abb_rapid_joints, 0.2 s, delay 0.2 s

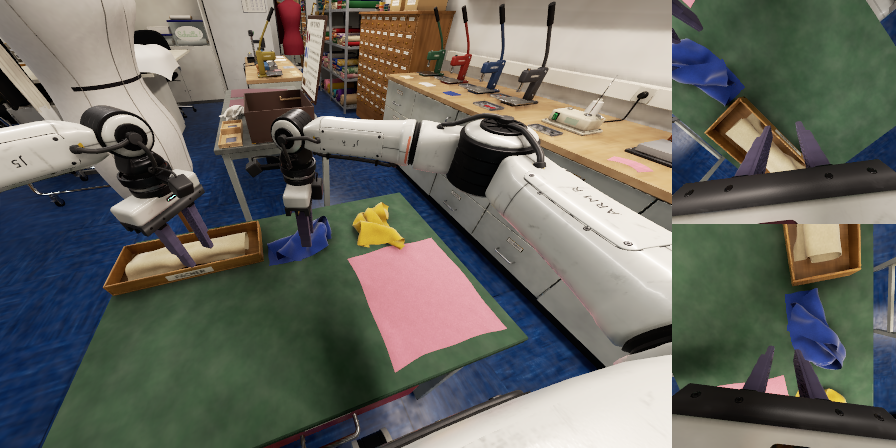R joints 92 15 -93 68 -87 89 -18, 546 -72 891, -1 0 -100, 95 -32 -1, 36. L joints 100 30 -100 79 -81 86 103, 541 171 919, 0 0 -100, -82 57 0, 44. Torso joints 324. Base. Head -17 43. Camera 149 -25 1298, 70 -22 -68, -30 -95 0
T_ROB_R: MoveAbsJ [92.1,14.7,-93.4,68.3,-86.7,88.6,-17.8], vmax, fine, tool0;
T_ROB_R: g_MoveTo 36.4;
T_ROB_L: MoveAbsJ [100.0,30.0,-100.4,78.9,-80.5,86.5,102.9], vmax, fine, tool0;
T_ROB_L: g_MoveTo 44.1;
Set_torso [323.8];
Set_base [0.0,0.0,0.0];
Set_head [-17.3,43.1];

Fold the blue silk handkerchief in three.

T_ROB_R: MoveAbsJ [88.6,5.8,-94.6,53.6,-88.4,85.6,-16.9], vmax, fine, tool0;
T_ROB_L: MoveAbsJ [100.0,30.1,-100.4,78.8,-80.5,86.5,102.8], vmax, fine, tool0;
